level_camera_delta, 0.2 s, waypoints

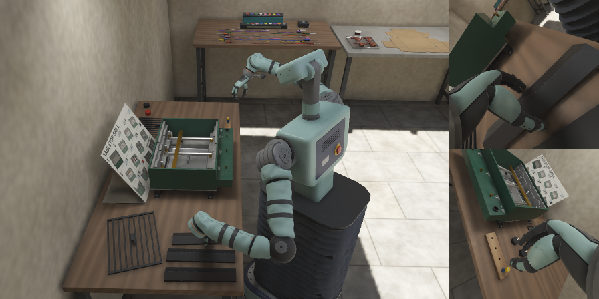R 91 964 1786, 0 100 0, -87 0 -49, 27, tips 12 20 104, 17 59 105, 3 59 105. L -63 1158 993, 0 100 0, 4 0 -100, 67, tips 12 1 105, 18 -79 106, 4 -79 105. Base. Camera 1176, 1 59 81, 100 -1 0

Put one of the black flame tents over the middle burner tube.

R500500500500500500501t500500500i500500500m500499500 L500506500499499499499t500500500i500499500m500500500 B500500500
